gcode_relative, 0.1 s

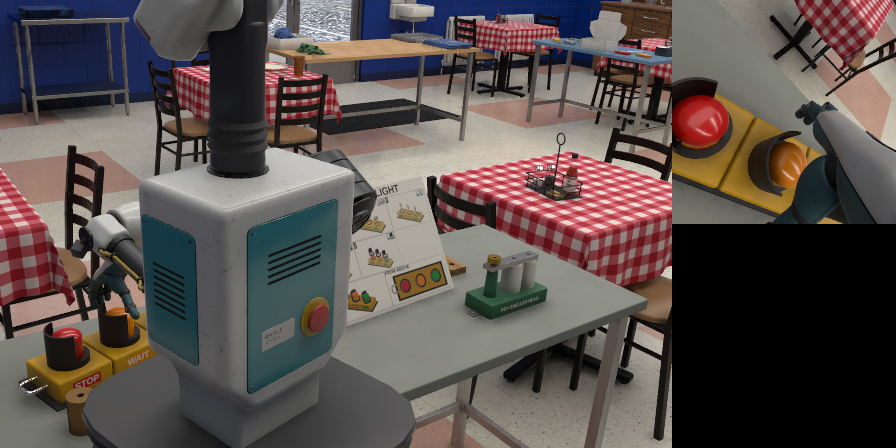R 581 -199 114, -23 1 -97, 97 -7 -23, 96, tips 15 -36 107, 21 130 107, 4 130 108, -12 131 104, -31 125 83. Base. Camera -606 530 854, 60 -71 -37, -75 -66 4

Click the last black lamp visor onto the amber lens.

G91 G1 X-1.2 Y-1.2 Z11.6 A0.4 B-0.3 C0.0 S96.0
